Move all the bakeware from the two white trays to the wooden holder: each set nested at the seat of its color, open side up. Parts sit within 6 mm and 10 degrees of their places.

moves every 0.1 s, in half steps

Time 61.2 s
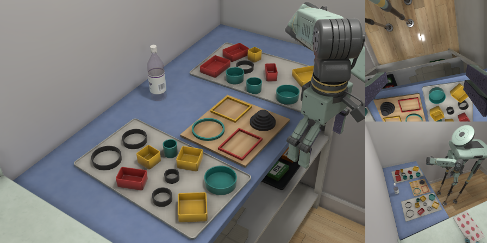C538 R561657426500600500425500434120e571632508

hold
B505502505
B516508519
B530516536
B541522550
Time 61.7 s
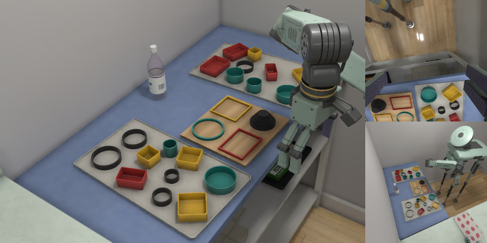C538 R552656421500600500430500429120e560632505

B545525555
B542523551
B533518541
B518510523
hold
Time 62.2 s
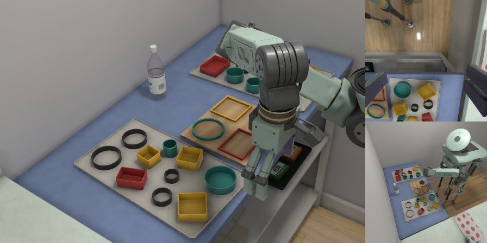C538 R535657409501600500441500419120e527632491

hold
hold
hold
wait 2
E499501
E486508
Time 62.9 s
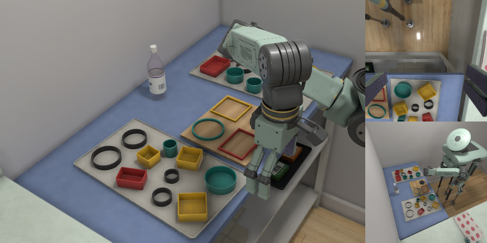C538 R536657409500600500441500419120e528632491

E464519
E445528
E445529
E462520
hold
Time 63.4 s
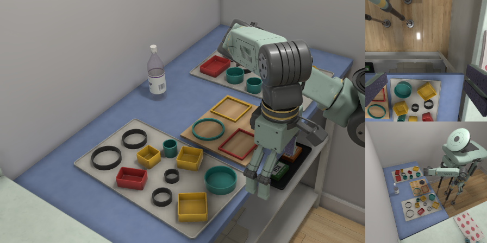C538 R535657409500600500441500419120e528632491

hold
hold
hold
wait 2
R494512513500508500471
R488524531500516500500
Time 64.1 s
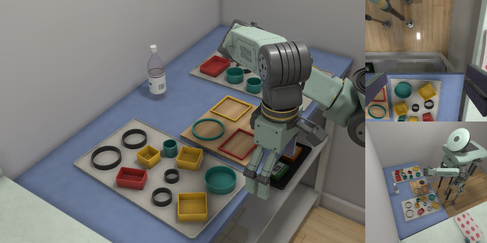C538 R535657410500600500439500421120e528632492

R478538548500526500500
R473548560500534500500
R470552567500536500500
R471550564500536500500
R471550564500536500500
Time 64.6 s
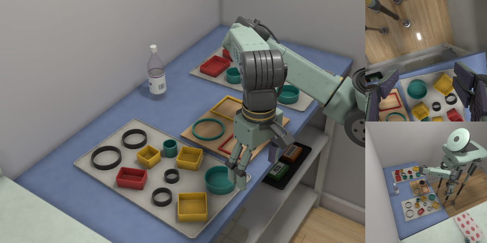C538 R529669424500600500420500439091e533640511

R472552566500536500500
R472552566500536500500e552500567
R472552566500536500500e557494564
R472552566501536502500
R471552564500536500500
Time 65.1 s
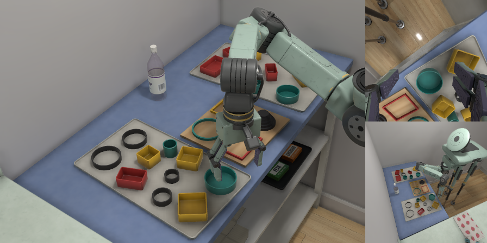C538 R520685444500600500404500474091e545644529

R472548561500534500500
R476544557500532500500
R482534544503524501500
R489522528501516502500
R494510513
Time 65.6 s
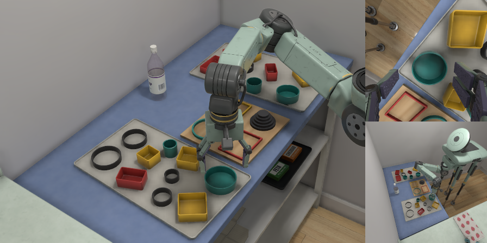C538 R515695457500600500400500499091e553649537

R498504504500502500500
hold
hold
R495512508
R489528513
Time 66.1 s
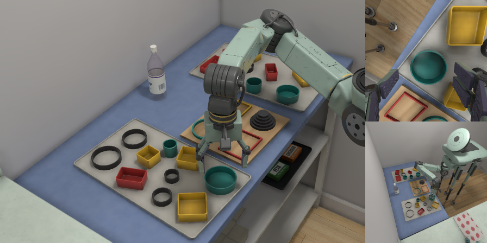C538 R514697458500600500400500500091e553650538

R491544512
R496550505
R500540500
R500526500
R500512500
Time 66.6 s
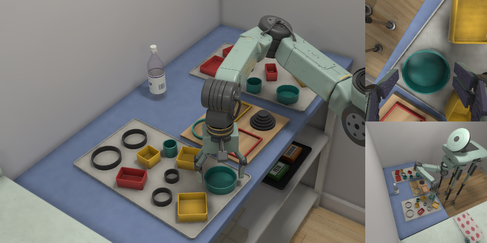C538 R513707459500600500400500500091e553655540

hold
hold
R500500500502500499481
hold
hold
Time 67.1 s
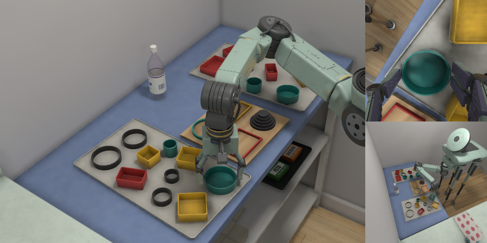C538 R513708459500600501400500500085e553655539

hold
hold
hold
hold
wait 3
R500496500
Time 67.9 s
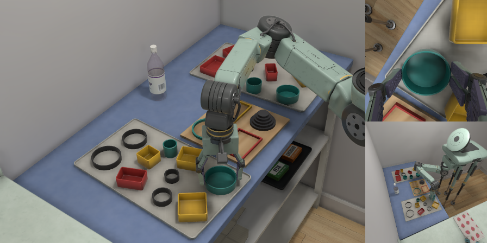C538 R513708459500600501400500500081e553655539

R500482500
R500464504
R497448530
R493444558
R490462581e562484533
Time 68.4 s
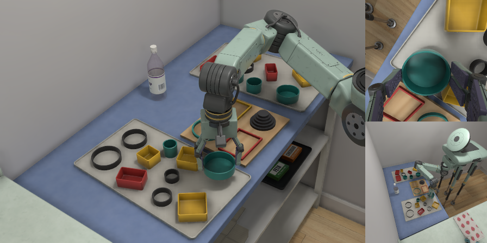C538 R512697466500600500400500500081e558651542

R490486595e574480534
R490496604e572496534
R489498605
R488500603e564500525
R488502601e560482515
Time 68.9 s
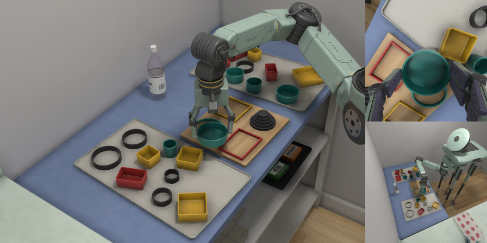C538 R509695494500600500400500500081e577651550

R490506592e549492512
R492514580
R495522550
R497524523
R499514505
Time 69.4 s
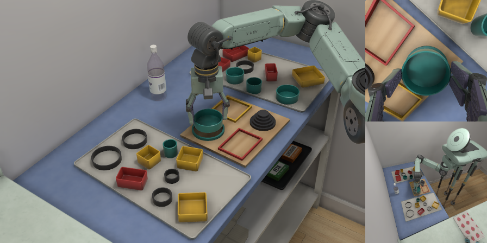C538 R507699511500600500400500500081e585652553

hold
R499500498
hold
R500502500
R500508504498500501500
R500516507
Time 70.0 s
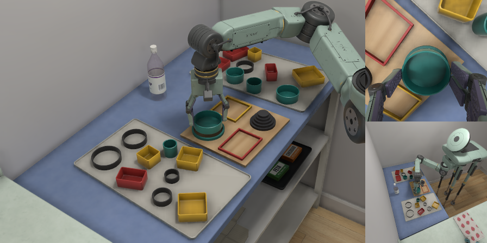C538 R507701511500600500400500500081e586653553

R499518505
R498518501
R500516500
R500512500
R500508500
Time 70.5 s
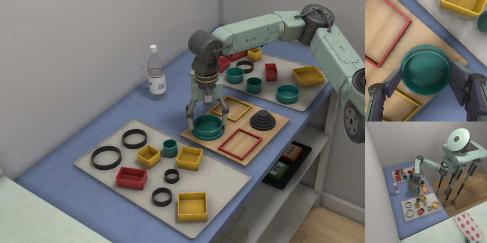C538 R507706512500600500400500500081e586655554

hold
hold
R500502500500500500510
R500502500500500500509
R500500500
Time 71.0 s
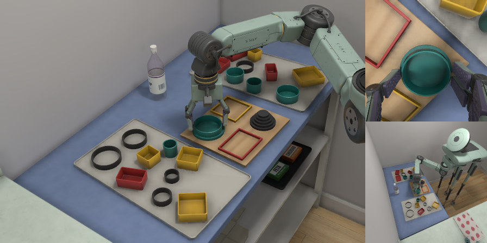C538 R507706512500600500400500500086e586656554

hold
hold
hold
R502488499
R504470502
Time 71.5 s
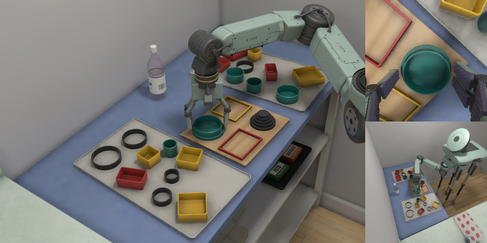C538 R507704512500600500400500500091e586655554

R523458514500504500500
R556460534500512500500
R583468548500516500500
R593482554500516500500
R597492556499516498500e624480493
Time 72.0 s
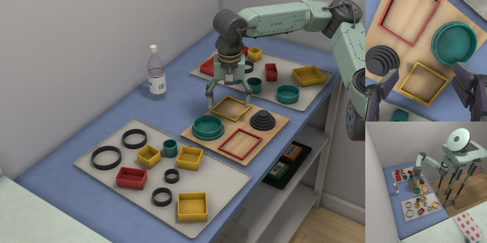C538 R525696523499600500401499511090e605652555

R598498558499518498500e625478483
R598500558499518498500e619500480
R600502557499516498500
R597502556501516497500e611500463
R595502557502516499500e607484449
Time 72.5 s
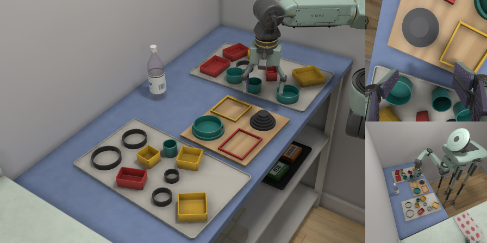C538 R550696537499600500403500526091e638651548

R590504553500516500500e594496450
R583504548499514498500
R569506540501512497500
R548504529502508499500
R525502515
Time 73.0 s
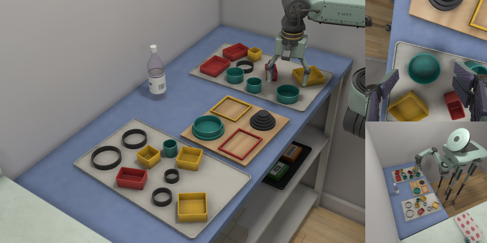C538 R570697549499600500407499537090e658653538

R510502505499502498500
hold
hold
hold
R499512503502500499492
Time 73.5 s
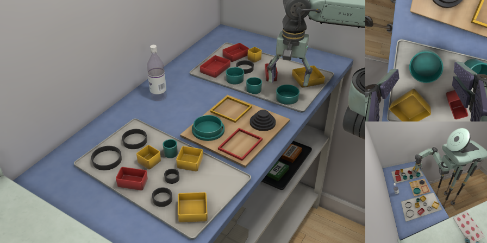C538 R571698549500600500408500538091e659654537

R500524507
R500534504
R501536502501500502500
R500528500
R500518500
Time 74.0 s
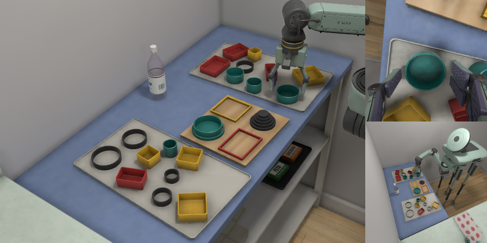C538 R571706550500600500408500538083e660658538

R500510500
hold
hold
hold
R500498500500500500481
hold
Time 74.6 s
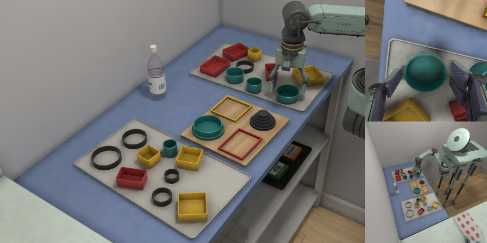C538 R571706550500600501408499538079e660658538

R500500500
hold
hold
hold
hold
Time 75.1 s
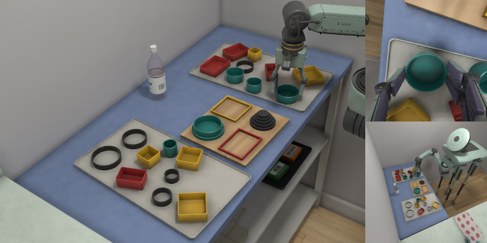C538 R571706550500600501408499538071e660658538

R500502500500500500504
hold
hold
R500492500
R500474500499500498500
R490450495
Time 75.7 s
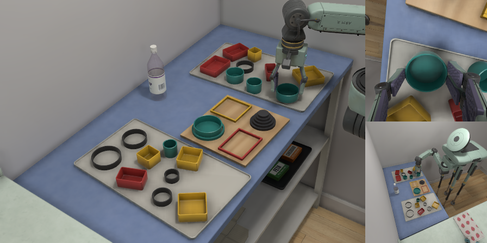C538 R571704550500600500408500538071e659657538

R471432483
R446438469
R426462458
R411482449
R410492447
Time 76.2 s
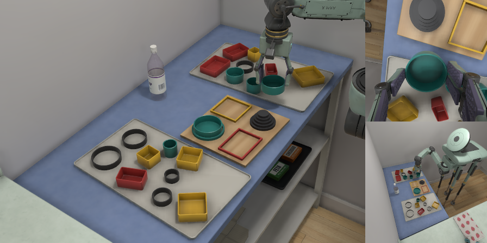C538 R558691543501600500408501538071e644646544

R409496445e411466526
R409498445e405468520
R409500445e403474517
R410502447e397498520
R410502447e391516521
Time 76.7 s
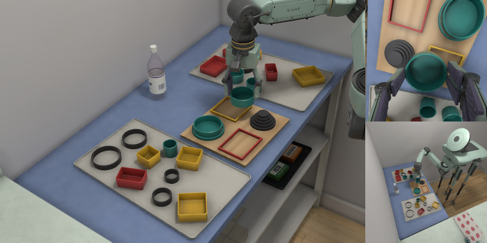C538 R531691526501600500408501538071e617639550

R409504445
R413506449
R423510453
R443514467
R465518481
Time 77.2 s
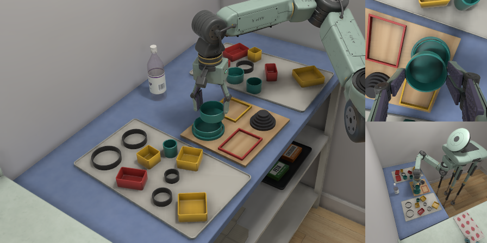C538 R509693513501600500408501538071e591639550

R483516491
hold
hold
hold
R500500500
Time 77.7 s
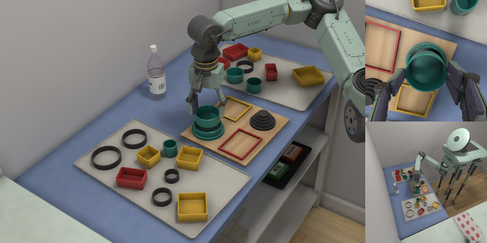C538 R507695512500600500408500538071e589640550

R500502500
R500514500
R499528498
R499532498
R500528500
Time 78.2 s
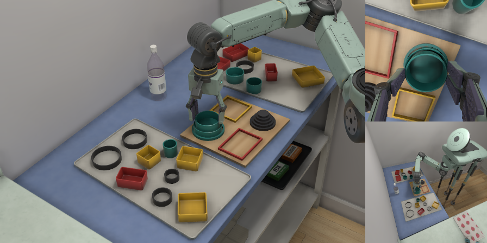C538 R507701512500600500408500538071e588642551

R502522499
R500516500
R500508500
R500502500
hold
hold
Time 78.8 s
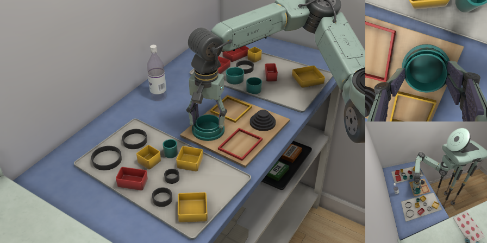C538 R507704512500600500408500538071e588643551

R500500500498500501510
R500500500498500501509
R500500500500500500500
hold
hold
